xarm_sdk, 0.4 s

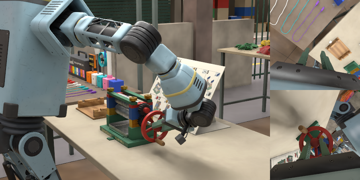R 215 -492 95, -3 90 -43, -84 21 50, 29. L 400 361 319, 0 0 -100, 26 -96 0, 38. Base. Camera -761 -1410 544, 67 71 -23, 73 -69 -2
right.set_servo_cartesian([214.8, -492.3, 95.1, 130.5, 48.6, -145.3])
right.set_gripper_position(221)
left.set_servo_cartesian([400.3, 360.6, 318.7, 179.8, 0.2, 15.3])
left.set_gripper_position(293)
base.move(0.0, 0.0, 0.0)

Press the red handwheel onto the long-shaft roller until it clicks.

right.set_servo_cartesian([215.9, -482.5, 96.1, 130.8, 48.9, -144.8])
right.set_gripper_position(3)
left.set_servo_cartesian([400.0, 360.8, 318.9, 179.8, 0.2, 15.3])
base.move(0.0, -0.1, 0.0)
